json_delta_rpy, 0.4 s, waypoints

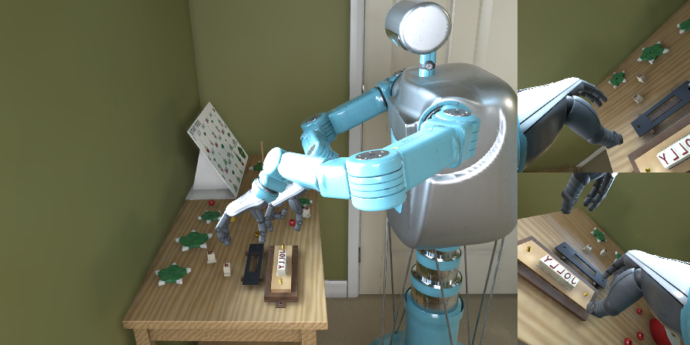R 449 104 101, 1 0 -100, 100 1 1, 38, tips 15 10 124, 15 83 125, 6 44 74. L 537 246 150, -1 0 -100, -100 -1 1, 70, tips 15 -4 124, 24 -89 125, 6 -89 125. Base. Camera 373 1208 729, 11 -92 -38, -99 -9 -7

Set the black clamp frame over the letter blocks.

{"right": {"position": {"x": -22.5, "y": -111.8, "z": 11.4}, "rotation": {"roll": -0.2, "pitch": 0.3, "yaw": -0.1}, "thumb": {"thumb_x": -0.2, "thumb_y": 0.4, "thumb_z": 0.0}, "index": {"index_x": 0.0, "index_y": 0.6, "index_z": 0.2}, "middle": {"middle_x": 0.0, "middle_y": 0.3, "middle_z": -0.1}}, "left": {"position": {"x": -3.6, "y": -95.7, "z": -56.9}, "thumb": {"thumb_x": 0.2, "thumb_y": 0.4, "thumb_z": 0.0}, "index": {"index_x": 0.0, "index_y": 0.1, "index_z": 0.0}, "middle": {"middle_x": 0.0, "middle_y": -0.1, "middle_z": 0.0}}, "base": {"forward": 0.0, "left": 0.3, "turn_left": 0.0}}
